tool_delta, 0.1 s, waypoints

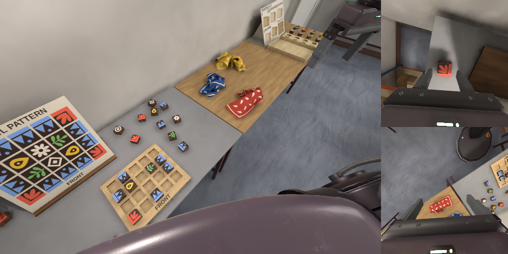R 382 231 395, 0 100 0, -96 0 -28, 110. L -733 662 62, 0 100 0, 56 0 83, 60. Base. Camera 1515, 0 81 58, 100 0 0

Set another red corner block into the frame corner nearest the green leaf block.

R501499500500500500500 L499499517500500500473 B500500500
